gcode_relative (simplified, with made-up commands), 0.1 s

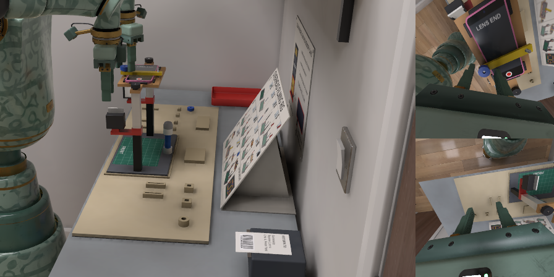R 379 -269 300, 0 1 -100, -9 100 1, 50. L 373 -4 290, 2 0 -100, 77 -64 1, 44. Base. Camera 655 -1549 741, -3 92 -39, 100 5 4

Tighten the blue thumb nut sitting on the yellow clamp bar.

T2 G91 G1 X0.5 Y-0.3 Z-0.9 A-0.2 B0.0 C12.2 S43.7
